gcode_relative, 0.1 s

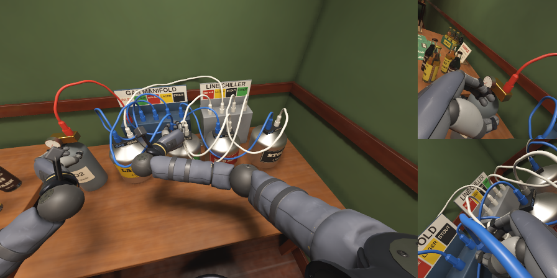R 669 -14 281, 98 0 -18, 1 -100 6, 10, tips 18 33 124, 24 61 125, 5 57 124, -10 43 56, -22 42 51. L 569 305 316, 91 -14 -38, -23 -96 -18, 23, tips 15 -28 124, 24 -66 125, 6 -66 126, -10 -40 66, -21 -39 60. Base. Camera 130 -21 682, 71 -20 -68, -27 -96 0

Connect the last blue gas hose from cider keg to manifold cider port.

T1 G91 G1 X-0.9 Y4.1 Z4.8 A0.0 B0.0 C0.0 S0.0
T2 G91 G1 X0.0 Y0.0 Z0.0 A0.0 B0.0 C0.0 S23.1
